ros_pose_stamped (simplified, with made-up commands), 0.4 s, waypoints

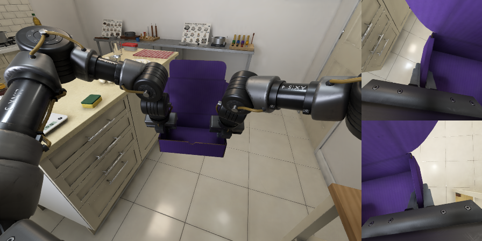R 637 72 66, 44 13 -89, 28 -96 0, 9. L 572 293 67, 44 13 -89, 28 -96 0, 9. Base. Head 23 37. Camera 129 34 504, 73 31 -61, 39 -92 0
right_pose: {position: {x: 0.6368, y: 0.0720, z: 0.0664}, orientation: {x: -0.962, y: -0.138, z: -0.233, w: 0.033}}
right_gripper: {position: 0.0089}
left_pose: {position: {x: 0.5722, y: 0.2928, z: 0.0669}, orientation: {x: -0.963, y: -0.138, z: -0.231, w: 0.034}}
left_gripper: {position: 0.0088}
base: {forward: 0.0000, left: 0.0000, turn_left: 0.000}
head: {pan: 0.403, tilt: 0.651}

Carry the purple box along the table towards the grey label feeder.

right_pose: {position: {x: 0.6376, y: 0.0734, z: 0.0660}, orientation: {x: -0.963, y: -0.137, z: -0.231, w: 0.030}}
right_gripper: {position: 0.0066}
left_pose: {position: {x: 0.5730, y: 0.2932, z: 0.0663}, orientation: {x: -0.962, y: -0.139, z: -0.233, w: 0.030}}
left_gripper: {position: 0.0067}
base: {forward: -0.1167, left: 0.0000, turn_left: 0.000}
